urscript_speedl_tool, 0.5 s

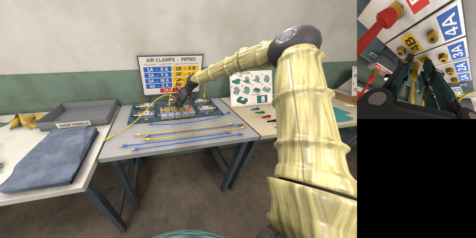R -2 434 837, -42 86 28, -60 -3 -80, 23. Base. Head -18 34. Camera 510, 0 57 82, 100 0 0

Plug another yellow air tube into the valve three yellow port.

speedl(in_tool([-0.003, 0.018, 0.001, 0.37, -0.02, 0.63]), a=5)
rq_move(204)
set_base([0.000, 0.000, 0.000])
set_head([0.00, 0.00])
